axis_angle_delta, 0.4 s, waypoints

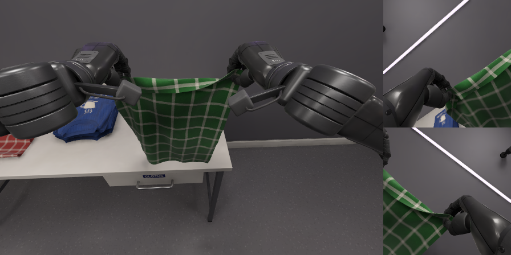R 446 -124 1278, 66 14 -74, 72 16 67, 0, tips 15 44 122, 21 55 125, 4 55 124, -13 51 122, -28 53 109. L 446 133 1279, 62 -6 -78, -78 8 -62, 0, tips 16 -44 122, 21 -56 125, 4 -54 124, -13 -51 121, -28 -54 109. Base. Head -3 45. Camera 72 -4 1485, 71 -4 -70, -5 -100 0

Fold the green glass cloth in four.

right position: 0.4 0.0 -0.1; rotation: -0.11 0.99 -0.01 0.1; thumb: 0.1 1.0 -0.4; index: -0.1 -0.9 -0.4; middle: 0.0 -0.2 -0.1; ring: 0.0 0.0 0.0; little: 0.0 0.0 0.0
left position: 0.4 0.0 -0.1; rotation: -0.40 0.75 -0.53 0.1; gripper: 0.1; thumb: 0.0 -0.7 -0.3; index: -0.1 0.8 -0.3; middle: 0.0 0.0 0.0; ring: 0.0 0.0 0.0; little: 0.0 0.0 0.0
base: -0.1 0.0 0.0
